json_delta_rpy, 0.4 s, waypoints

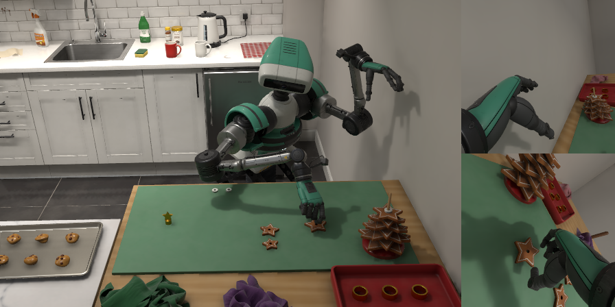R 541 -377 42, -4 -14 -99, 95 -32 1, 31, tips 16 15 108, 16 78 108, 6 44 75, -10 40 66, -21 39 59. L 546 3 391, 51 -38 -77, -84 -6 -53, 96, tips 15 12 123, 21 -106 124, 4 -106 125, -12 -107 122, -28 -104 102. Base. Camera 1372 -1542 1093, -63 60 -49, 70 71 -3

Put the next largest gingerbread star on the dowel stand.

{"right": {"position": {"x": -5.7, "y": 13.0, "z": 0.6}, "rotation": {"roll": 28.0, "pitch": -8.6, "yaw": -1.5}, "thumb": {"thumb_x": 0.0, "thumb_y": -0.1, "thumb_z": -0.1}, "index": {"index_x": -0.2, "index_y": 0.0, "index_z": -0.6}, "middle": {"middle_x": 0.0, "middle_y": -0.2, "middle_z": 0.4}, "ring": {"ring_x": 0.0, "ring_y": 0.0, "ring_z": 0.1}, "little": {"little_x": -0.1, "little_y": 0.2, "little_z": 0.0}}, "left": {"position": {"x": -0.3, "y": 0.3, "z": -0.1}, "thumb": {"thumb_x": -0.1, "thumb_y": 0.0, "thumb_z": 0.0}}, "base": {"forward": 0.1, "left": 0.0, "turn_left": 0.0}}
